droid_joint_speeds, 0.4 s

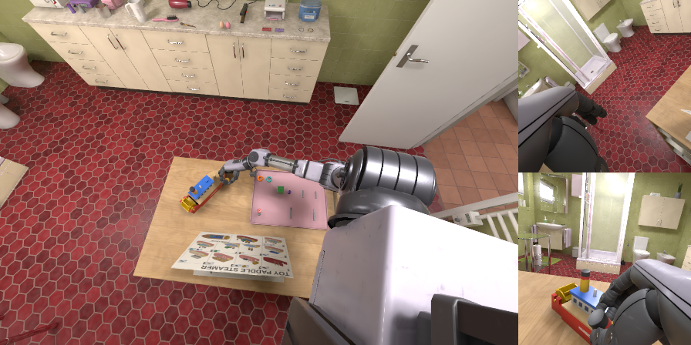R joints -8 27 86 84 -36 -33, 451 -316 142, 21 55 -81, 96 4 28, 17, tips 14 30 124, 22 62 125, 5 62 125, -12 43 55, -28 40 51. L joints 55 95 140 -73 98 -129, 242 294 698, 0 0 -100, -100 0 0, 96, tips 15 12 123, 26 -105 124, 5 -106 125, -16 -106 122, -40 -102 103. Torso joints 789. Base. Head -69 65. Camera 181 -56 980, 15 -39 -91, -94 -35 0

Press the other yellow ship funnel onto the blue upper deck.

[0.30, -0.26, -0.32, 0.15, 0.25, 0.56, 0.98, 0.000, 0.000, 0.000, 0.000, 0.000, 0.000, 0.000, 0.000, 0.000, 0.000, 0.000, 0.000, 0.000, 0.000, 0.000, 0.00, 0.01, 0.00, 0.00, -0.01, 0.00, 0.00, 0.000, 0.000, 0.000, 0.000, 0.000, 0.000, 0.000, 0.000, 0.000, 0.000, 0.000, 0.000, 0.000, 0.000, 0.000, 0.000, 0.000, 0.000, 0.000, 0.00, 0.00]
